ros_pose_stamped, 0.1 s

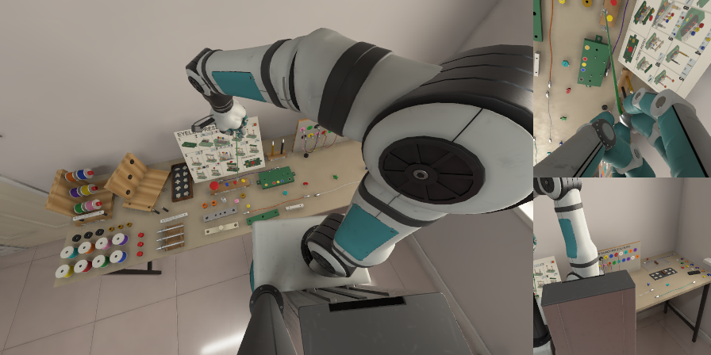R 454 254 449, 24 -9 -97, 87 -43 26, 25, tips 0 28 100, 15 -5 146, 11 13 146, -10 13 147, -15 -5 147. Base. Camera 6 184 917, 48 -4 -88, -8 -100 0
pose: {position: {x: 0.4541, y: 0.2537, z: 0.4494}, orientation: {x: 0.842, y: 0.524, z: 0.080, w: 0.102}}
gripper: {position: 0.0253}
thumb: {thumb_x: 0.0000, thumb_y: 0.0281, thumb_z: 0.1002}
index: {index_x: 0.0152, index_y: -0.0053, index_z: 0.1465}
middle: {middle_x: 0.0110, middle_y: 0.0128, middle_z: 0.1459}
ring: {ring_x: -0.0105, ring_y: 0.0133, ring_z: 0.1469}
little: {little_x: -0.0152, little_y: -0.0050, little_z: 0.1468}
base: {forward: 0.0000, left: 0.0000, turn_left: 0.000}

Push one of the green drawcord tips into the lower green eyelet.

pose: {position: {x: 0.4538, y: 0.2540, z: 0.4495}, orientation: {x: 0.842, y: 0.524, z: 0.079, w: 0.102}}
gripper: {position: 0.0097}
thumb: {thumb_x: 0.0000, thumb_y: 0.0279, thumb_z: 0.1008}
index: {index_x: 0.0159, index_y: -0.0053, index_z: 0.1465}
middle: {middle_x: -0.0010, middle_y: 0.0111, middle_z: 0.1411}
ring: {ring_x: 0.0016, ring_y: 0.0129, ring_z: 0.1426}
little: {little_x: -0.0150, little_y: -0.0053, little_z: 0.1469}
base: {forward: -0.0028, left: 0.0173, turn_left: 0.000}
